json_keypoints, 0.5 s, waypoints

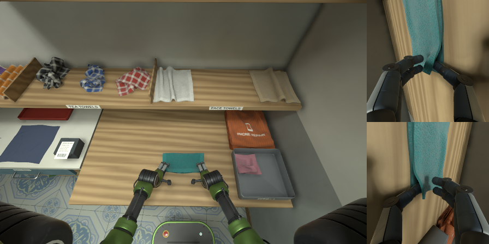R 459 -100 35, 76 20 -62, 60 16 78, 17, tips 0 -18 145, 12 17 146, -12 17 146. L 460 106 35, 72 -31 -62, -57 24 -78, 17, tips 0 18 145, 12 -17 146, -12 -17 146. Base. Head 0 54. Camera 104 0 1002, 58 0 -81, 0 -100 0
{"right": {"points": [367.7, -124.0, 109.2, 447.5, -102.9, 20.0, 469.8, -96.9, 49.2], "thumb": [0.0, -17.6, 145.1], "index": [11.5, 16.7, 146.2], "middle": [-11.5, 16.8, 146.3]}, "left": {"points": [373.4, 142.9, 109.2, 449.1, 110.4, 19.9, 470.5, 101.4, 49.2], "thumb": [0.0, 17.8, 145.0], "index": [11.5, -16.8, 146.2], "middle": [-11.5, -16.5, 146.1]}, "base": [0.0, 0.0, 0.000], "head": [-0.001, 0.951]}

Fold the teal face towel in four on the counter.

{"right": {"points": [316.1, -123.8, 120.1, 393.6, -103.3, 28.0, 420.4, -96.0, 63.0], "thumb": [0.0, -21.6, 145.1], "index": [11.5, 21.2, 146.1], "middle": [-11.5, 19.8, 146.3]}, "left": {"points": [322.1, 143.1, 120.0, 395.7, 111.4, 27.9, 421.3, 100.7, 62.7], "thumb": [0.0, 21.8, 145.0], "index": [11.5, -19.7, 146.6], "middle": [-11.5, -20.5, 146.1]}, "base": [0.1, -0.1, 0.000], "head": [0.000, 0.951]}
